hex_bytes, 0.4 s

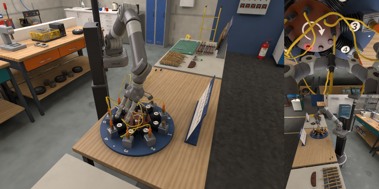R -70 621 777, -23 97 8, -44 -4 -90, 8, tips 0 -17 157, 30 94 177, 0 14 160, -30 95 177. Base. Camera 1644, 0 56 83, 100 0 0

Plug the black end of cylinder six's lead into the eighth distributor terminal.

7BD7E5B477FC707802FFF800800800800800800800800800800800800800800800
